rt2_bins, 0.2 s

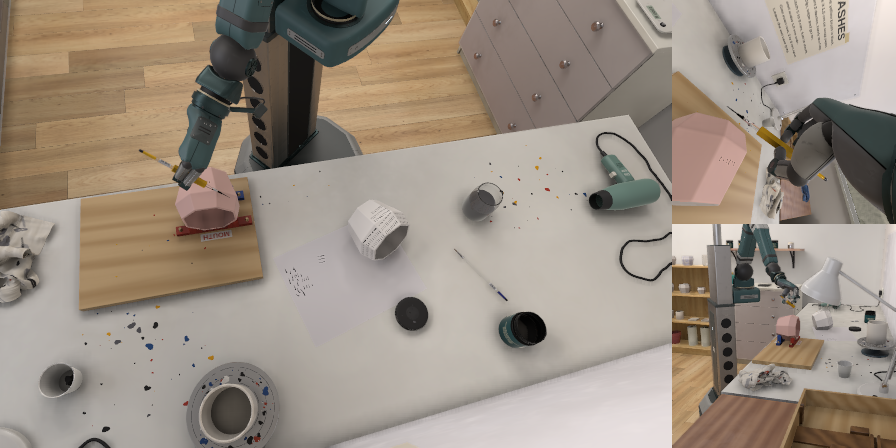R 126 -551 219, -27 -45 -85, 55 -80 25, 3, tips 18 31 106, 19 55 108, 6 42 69. Base. Camera 514 -713 891, -15 37 -91, 78 61 12

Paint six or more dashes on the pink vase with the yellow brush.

0 93 127 126 139 119 104 251 128 128 128 128 128 128 128 128 128 128 128 128
